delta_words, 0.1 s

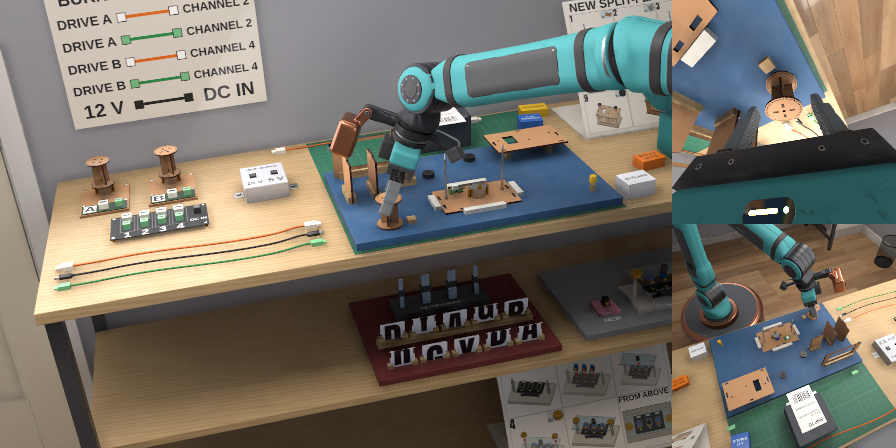R 35 735 1418, -35 94 7, -17 0 -98, 71. Camera 808, -4 48 88, 100 8 0

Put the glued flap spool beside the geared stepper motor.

R left 1 close 40
